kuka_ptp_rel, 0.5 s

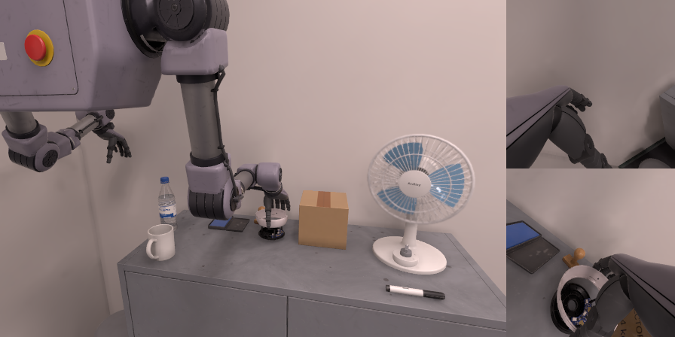R joints 7 -2 82 -2 -52 1, 525 -257 78, 0 0 -100, 100 0 0, 96, tips 15 -11 122, 27 111 121, 5 105 126, -16 103 122, -39 100 104. L joints 23 24 89 24 -75 0, 593 425 264, 0 0 -100, -100 0 0, 96, tips 15 12 123, 26 -105 124, 5 -106 125, -16 -106 122, -40 -102 103. Torso joints 722. Base. Camera -423 -442 516, 94 25 -25, 25 -97 -2

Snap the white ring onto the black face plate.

R: PTP_REL {A1 0.07, A2 0.41, A3 -4.56, A4 1.53, A5 5.63, A6 -0.06}
R: GRIP(90.4)
R: SET_index({index_x 0.5, index_y 1.1, index_z -0.1})
